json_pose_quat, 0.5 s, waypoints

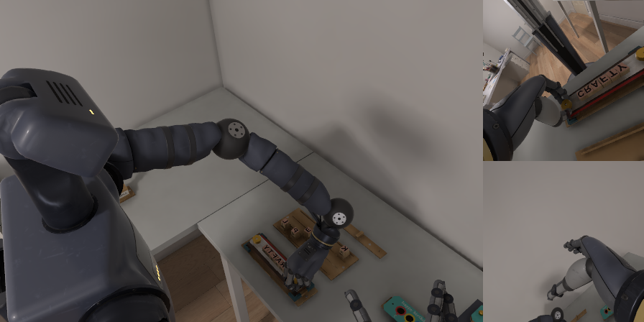R 418 -277 1305, 50 87 3, 85 -50 20, 96, tips 15 -12 123, 21 106 124, 4 106 125, -13 107 122, -28 104 102. L 443 53 866, -5 -2 -100, 99 16 -5, 17, tips 15 -31 123, 24 -63 125, 6 -61 125, -10 -43 56, -22 -42 51. Camera 145 -516 1878, 24 70 -67, 90 -42 -12
{"right": {"position": [0.418, -0.277, 1.305], "rotation": [0.296, -0.565, -0.405, -0.655], "gripper": 0.096, "thumb": [0.015, -0.012, 0.123], "index": [0.021, 0.106, 0.124], "middle": [0.004, 0.106, 0.125], "ring": [-0.013, 0.107, 0.122], "little": [-0.028, 0.104, 0.102]}, "left": {"position": [0.443, 0.053, 0.866], "rotation": [0.015, -0.647, -0.762, 0.023], "gripper": 0.017, "thumb": [0.015, -0.031, 0.123], "index": [0.024, -0.063, 0.125], "middle": [0.006, -0.061, 0.125], "ring": [-0.010, -0.043, 0.056], "little": [-0.022, -0.042, 0.051]}}

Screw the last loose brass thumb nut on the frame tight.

{"right": {"rotation": [0.297, -0.564, -0.406, -0.655]}, "left": {"position": [0.444, 0.053, 0.866], "rotation": [0.021, -0.746, -0.665, 0.022], "gripper": 0.002, "thumb": [0.014, -0.039, 0.121], "index": [0.023, -0.057, 0.123], "middle": [0.006, -0.056, 0.123], "ring": [-0.010, -0.044, 0.055], "little": [-0.021, -0.041, 0.052]}}
